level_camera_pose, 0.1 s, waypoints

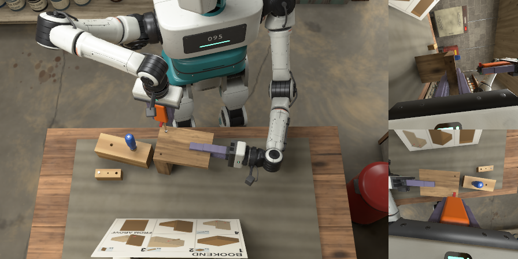R -132 1110 523, -1 100 -1, -97 -1 25, 42. L -43 1239 467, -98 0 18, 0 -100 0, 20. Base. Camera 1401, -3 92 40, 100 3 0
R467778381499600499403499525042 L489810367402500518500400500020 B500500500

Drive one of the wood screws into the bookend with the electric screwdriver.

R467781381500600500404500527032 L489809367402500518500400501000
